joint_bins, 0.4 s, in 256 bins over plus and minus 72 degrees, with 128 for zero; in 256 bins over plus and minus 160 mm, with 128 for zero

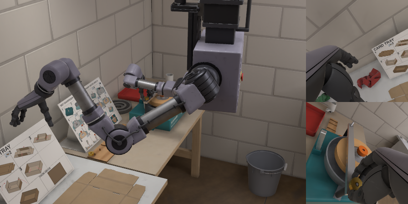R joints 26 23 67 -14 -108 109, 452 -563 187, 1 0 -100, -57 -82 -1, 23, tips 14 27 125, 22 65 125, 5 65 124, -12 43 55, -28 40 50. L joints 54 27 97 28 -112 3, 592 425 527, 0 0 -100, -100 0 0, 96, tips 15 12 123, 26 -105 124, 5 -106 125, -16 -106 122, -40 -102 103. Torso joints 663. Base. Camera -112 1562 1202, 22 -88 -43, -97 -23 -1

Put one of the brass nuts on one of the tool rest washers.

137 128 114 132 122 147 21 128 127 129 128 128 128 128 128 128 128 128 128 128 128 128 128 128 128 128 128 128 255 128 128 128 128 128 128 128 128 128 128 128 128 128 128 128 128 128 128 128
